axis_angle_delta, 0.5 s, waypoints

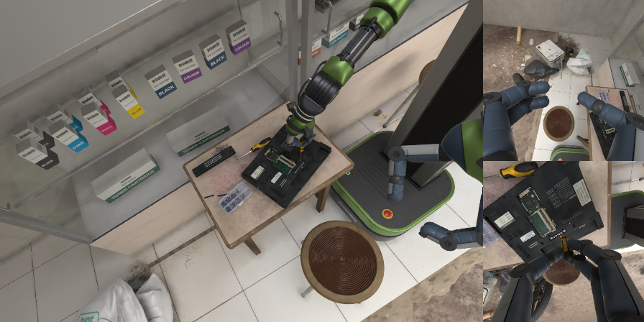R 437 -172 810, -4 -1 -100, -99 11 4, 0, tips 0 -7 144, 12 14 146, -12 5 146. L 557 202 1235, 76 0 -64, 1 -100 1, 38, tips 0 28 129, 12 -27 130, -12 -27 130. Camera 734 207 1608, -10 -48 -87, -84 51 -18

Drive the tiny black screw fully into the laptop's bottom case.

right position: -0.2 -0.6 -0.3; rotation: 0.01 0.01 -1.00 60.3; thumb: 0.0 0.9 -0.4; index: 0.0 -1.2 -0.5; middle: 0.0 -0.3 -0.1
left position: 0.1 0.0 0.0; gripper: 3.7; thumb: 0.0 0.0 0.0; index: 0.0 0.0 0.0; middle: 0.0 0.0 0.0
